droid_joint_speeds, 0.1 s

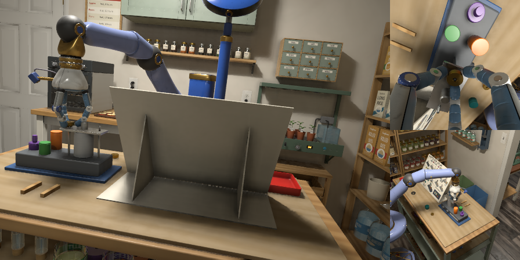R joints -2 40 -7 50 4 90 161, 628 -12 155, 0 0 -100, -96 -27 0, 29, tips 0 -22 147, 19 11 147, -19 11 146. Torso joints 498. Base. Camera 1144 658 313, -87 -45 -18, -47 88 11

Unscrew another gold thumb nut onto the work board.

[0.00, 0.00, 0.00, 0.00, 0.00, 0.00, 0.00, 0.83, 0.000, 0.037, -0.009, -0.030, -0.013, -0.009, 0.014, -0.012, -0.001, 0.000, 0.000, 0.000, 0.00]
